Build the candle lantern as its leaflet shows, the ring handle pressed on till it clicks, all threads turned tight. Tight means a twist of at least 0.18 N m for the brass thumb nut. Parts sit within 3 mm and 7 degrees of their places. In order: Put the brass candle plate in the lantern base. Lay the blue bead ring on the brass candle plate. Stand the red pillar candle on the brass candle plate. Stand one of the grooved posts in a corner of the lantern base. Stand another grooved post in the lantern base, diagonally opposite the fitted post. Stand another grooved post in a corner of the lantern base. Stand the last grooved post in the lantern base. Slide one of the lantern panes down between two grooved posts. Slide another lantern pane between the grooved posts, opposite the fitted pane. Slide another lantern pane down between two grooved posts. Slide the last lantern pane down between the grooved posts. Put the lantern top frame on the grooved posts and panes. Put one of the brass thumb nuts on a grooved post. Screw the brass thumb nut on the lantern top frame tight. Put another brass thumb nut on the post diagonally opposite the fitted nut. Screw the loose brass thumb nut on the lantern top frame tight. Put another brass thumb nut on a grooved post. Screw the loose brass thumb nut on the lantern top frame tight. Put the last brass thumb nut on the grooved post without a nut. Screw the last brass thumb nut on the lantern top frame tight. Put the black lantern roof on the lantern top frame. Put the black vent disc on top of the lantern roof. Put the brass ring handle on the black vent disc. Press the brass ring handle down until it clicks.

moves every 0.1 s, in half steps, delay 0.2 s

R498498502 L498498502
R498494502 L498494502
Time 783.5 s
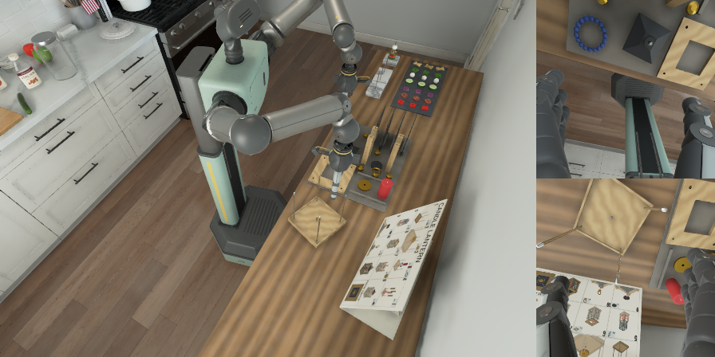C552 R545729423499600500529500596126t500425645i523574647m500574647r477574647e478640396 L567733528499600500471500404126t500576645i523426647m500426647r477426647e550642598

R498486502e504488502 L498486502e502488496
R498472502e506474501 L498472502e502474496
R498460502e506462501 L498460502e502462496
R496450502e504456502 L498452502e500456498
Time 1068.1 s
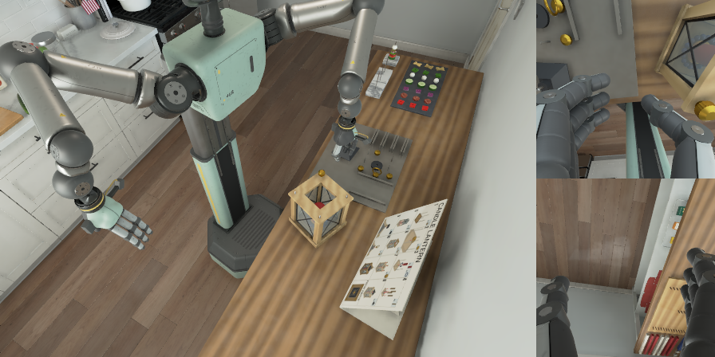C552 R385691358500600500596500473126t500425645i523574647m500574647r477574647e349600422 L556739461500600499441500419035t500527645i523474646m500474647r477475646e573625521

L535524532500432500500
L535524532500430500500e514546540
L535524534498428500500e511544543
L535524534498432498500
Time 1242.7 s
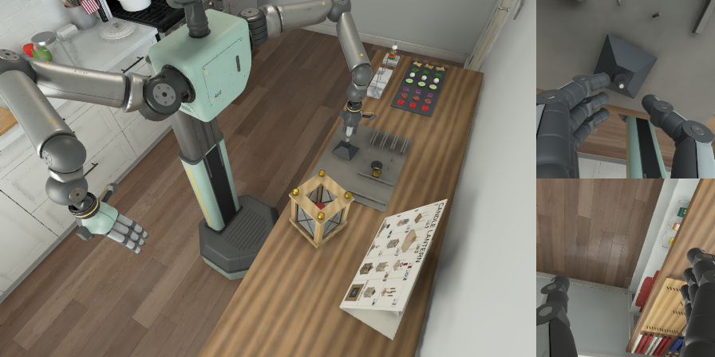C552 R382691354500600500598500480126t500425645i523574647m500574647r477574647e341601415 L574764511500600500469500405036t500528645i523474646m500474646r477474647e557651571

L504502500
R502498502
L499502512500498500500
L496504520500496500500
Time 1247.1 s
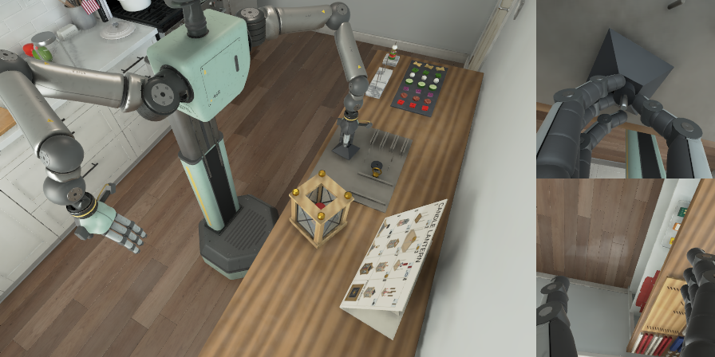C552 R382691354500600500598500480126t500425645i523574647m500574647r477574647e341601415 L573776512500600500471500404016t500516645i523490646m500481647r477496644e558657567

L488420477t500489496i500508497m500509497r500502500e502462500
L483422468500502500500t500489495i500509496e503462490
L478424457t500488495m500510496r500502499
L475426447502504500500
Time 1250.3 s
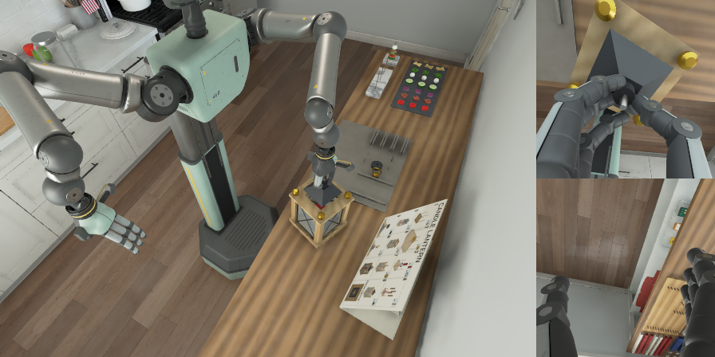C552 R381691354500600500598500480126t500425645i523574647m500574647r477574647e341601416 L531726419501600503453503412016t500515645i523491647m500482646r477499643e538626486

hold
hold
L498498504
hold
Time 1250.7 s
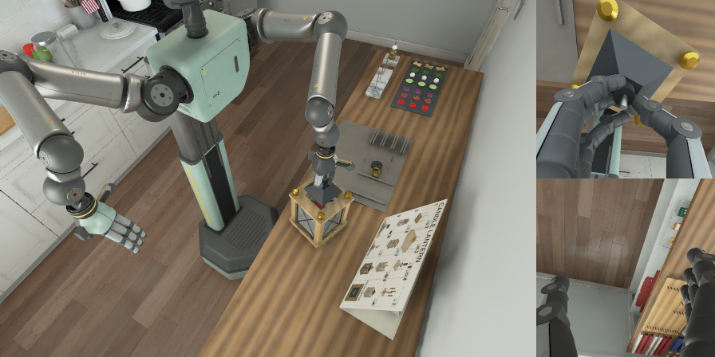C552 R381691354500600500598500480126t500425645i523574647m500574647r477574647e341601416 L531725419501600503453503412016t500515645i523491647m500482646r477499643e538626487

L496502502500500498500
L492512499500498496500
L490520499498496496500
L494520501
L498516504
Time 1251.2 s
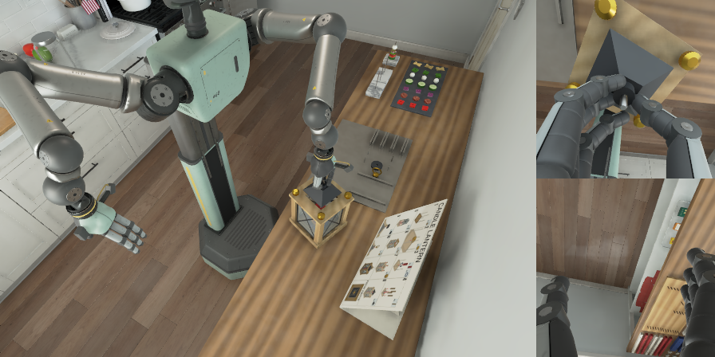C552 R381691354500600500598500480126t500425645i523574647m500574647r477574647e341601416 L530728419503600503453504412016t500515645i523491647m500482646r477499643e537626486

L500514504
L500510502
L500510502
L498508504
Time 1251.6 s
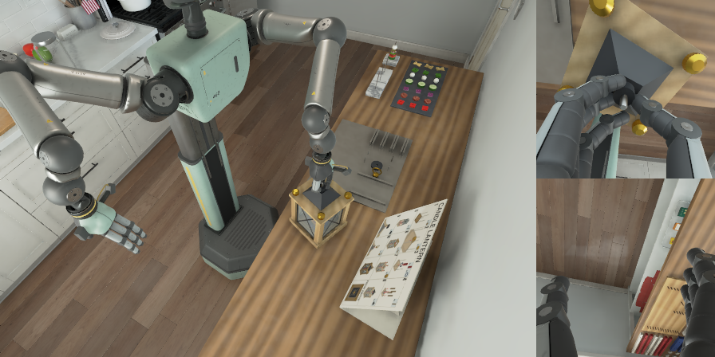C552 R381691354500600500598500480126t500425645i523574647m500574647r477574647e341601416 L530732419503600502454504411016t500515645i523491646m500482646r477499643e537629485

L498502504
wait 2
L500498504t500495498i500504498m500506498
Lt500499500i500501500m500501500
Lt500501500i500499500m500499500r500499500
hold
Lt500501500i500499500m500499500r500498501
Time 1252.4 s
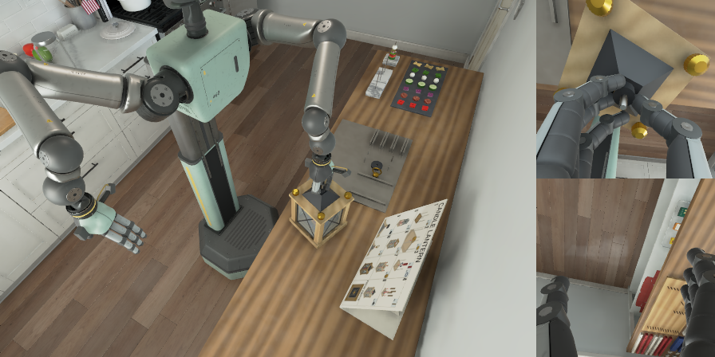C552 R381691354500600500598500480126t500425645i523574647m500574647r477574647e341601416 L530733418503600502454503411019t500517645i523489647m500480647r477499643e537630485

Lt500501500i500499500m500499500r500498501
Lt500505500i500494500m500495500r500494501
Lt500510499i500486499m500491499r500485501
Lt500510500i500483499m500492500r500481502
Lt500506500i500490500m500496500r500484502
Lt500502500i500497500
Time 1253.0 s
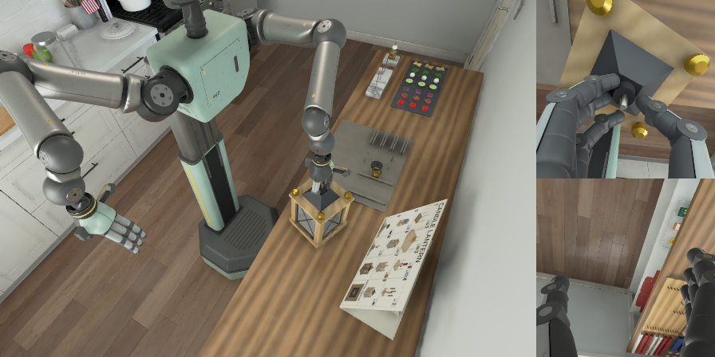C552 R381691354500600500598500480126t500425645i523574647m500574647r477574647e341601416 L529733419503600502454504411033t500524645i523479646m500473646r477487645e537630485

Lm500502500r500495501
L500490504
L500476504m500503500
L500458504m500503500
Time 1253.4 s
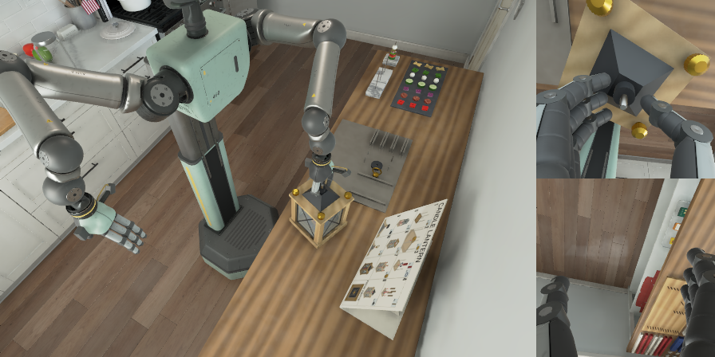C552 R381691354500600500598500480126t500425645i523574647m500574647r477574647e341601416 L530733419503600502454504411036t500526645i523475646m500472647r477477646e537630485

L500444504
L500444504
L498458504
L498474502
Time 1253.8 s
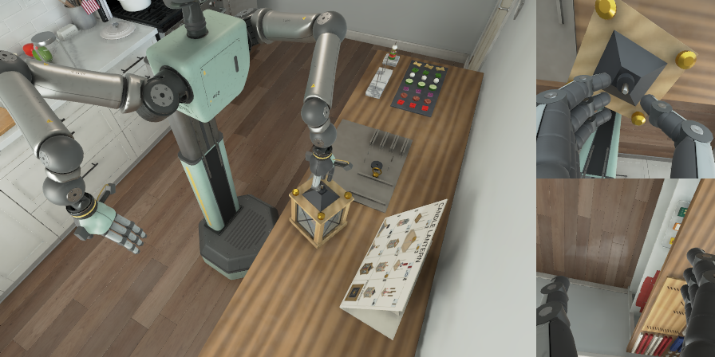C552 R381691354500600500598500480126t500425645i523574647m500574647r477574647e341601416 L530724419504600502454503411033t500526645i523475646m500475646r477477647e537626486

L500488504
hold
hold
hold
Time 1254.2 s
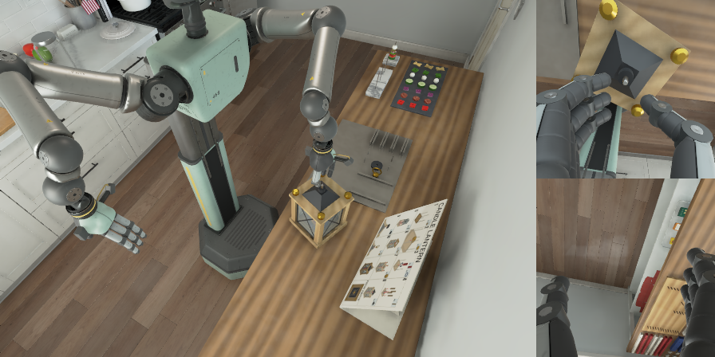C552 R381691354500600500598500480126t500425645i523574647m500574647r477574647e341601416 L530719419503600502454504411033t500526645i523475646m500476646r477477647e537622487

Lt500502501i500497502m500498501r500495501
Lt500514505i500481504m500486504r500483503
Lt500528505i500453500m500468504r500452500
Lt500540501i500439490m500457500r500438491
Lt500537497i500446483m500463496r500444484
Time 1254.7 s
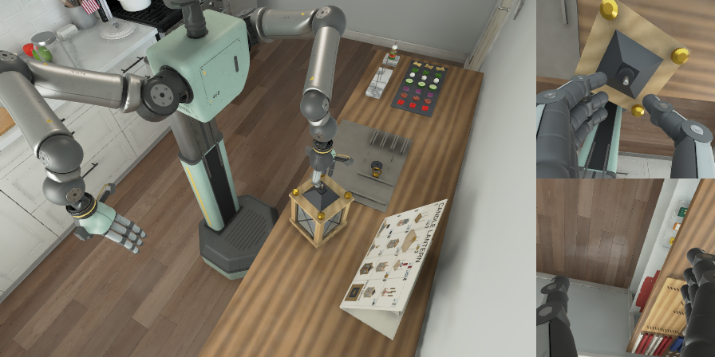C552 R381691354500600500598500480126t500425645i523574647m500574647r477574647e341601416 L530719419503600502454504411046t500532647i523465650m500469649r477467649e537622487

Li500464482r500464481
Lt500516496i500482488r500482487
Li500490492r500492493
Lr500494495
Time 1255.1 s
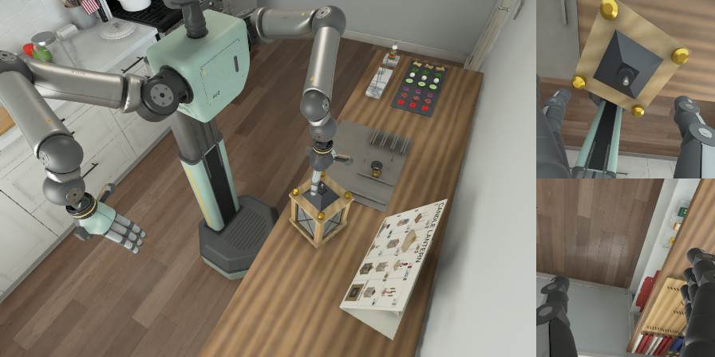C552 R381691354500600500598500480126t500425645i523574647m500574647r477574647e341601416 L530719419503600502454504411126t500571647i523401633m500427647r477404635e537622487

Li500496496r500494495 B499503495
Lr500496496 B498511484
Lr500497497 B497519473
Lr500499499 B498520472
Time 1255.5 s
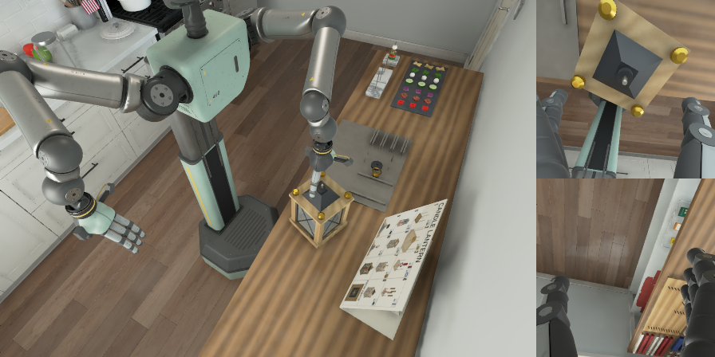C552 R380691355500600500598500479126t500425645i523574647m500574647r477574647e341601416 L529719418503600502453504412126t500576645i523400631m500426647r477399631e537622487

B499512484
hold
hold
hold
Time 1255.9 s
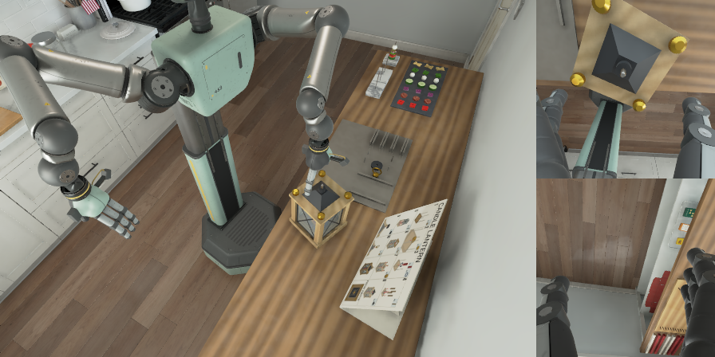C552 R375689367500600499596500473126t500425645i523574647m500574647r477574647e339601429 L527719420503600501448503415126t500576645i523400631m500426647r477397629e539622486

L494500495
hold
hold
hold
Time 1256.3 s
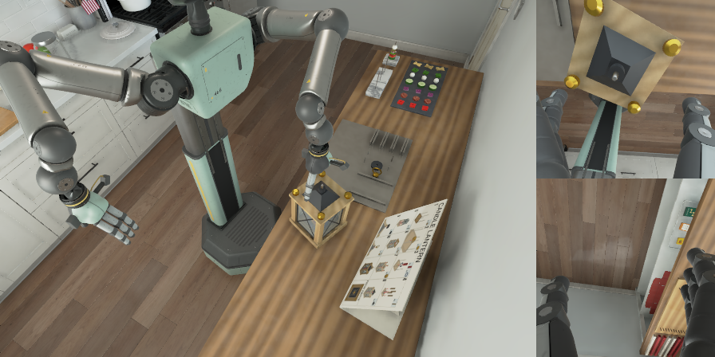C552 R374692363500600500596500473126t500425645i523574647m500574647r477574647e339601428 L526720416504600502448504415126t500576645i523400631m500426647r477398629e538622485

hold
hold
R498502498 L511502509500490500500t500498500i500497498m500502500
L526504525498480500500t500495500m500505500
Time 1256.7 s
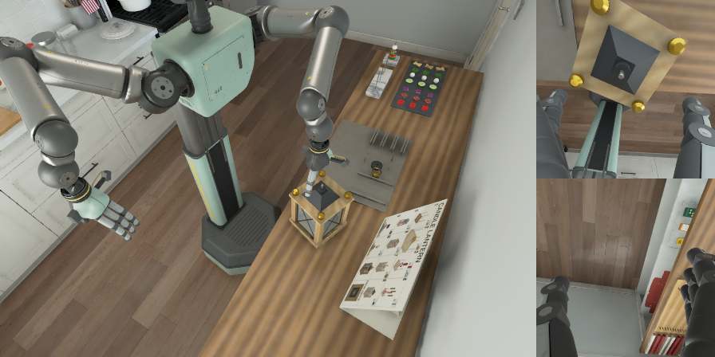C552 R374690365500600500596500473126t500425645i523574647m500574647r477574647e338601429 L527719418503600502448503415126t500576645i523400631m500426647r477398629e539622486

L546506545498466500500t500492500m500508500e530490537
L562508561498456500500t500490500m500510500e537492546
R501494508 L573512568498448500500t500490500m500510500e548508557
L579518571498442502500t500491500m500511500e552518564
